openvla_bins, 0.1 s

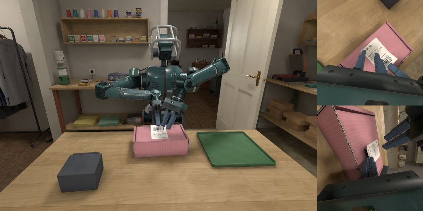R -2 95 828, 9 74 -67, 3 -68 -74, 0. L 35 91 744, -40 92 -3, -65 -25 72, 26. Base. Camera 1303, 0 -94 -33

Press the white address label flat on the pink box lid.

128 128 128 128 128 128 1 120 136 130 128 128 128 61 128 128 128
